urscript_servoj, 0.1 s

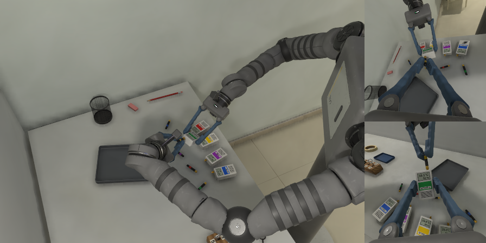R joints 34 42 -59 114 -142 34 -17, 532 -7 136, 50 76 -42, 87 -46 19, 44. L joints 61 29 -58 68 -98 102 -152, 573 63 185, -27 -76 -59, -59 61 -52, 6. Camera 407 789 1170, 13 -63 -76, -98 -20 0
servoj([0.5956, 0.7382, -1.0278, 1.9893, -2.4738, 0.5974, -0.2991]) # right
rq_move(166) # right
servoj([1.0674, 0.5083, -1.0171, 1.1805, -1.7082, 1.7735, -2.6462]) # left
rq_move(243) # left

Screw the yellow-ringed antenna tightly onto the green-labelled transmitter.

servoj([0.5939, 0.7382, -1.0263, 1.9898, -2.4744, 0.5965, -0.2970]) # right
rq_move(183) # right
servoj([1.0645, 0.5085, -1.0112, 1.1852, -1.7158, 1.7734, -2.8174]) # left
rq_move(255) # left
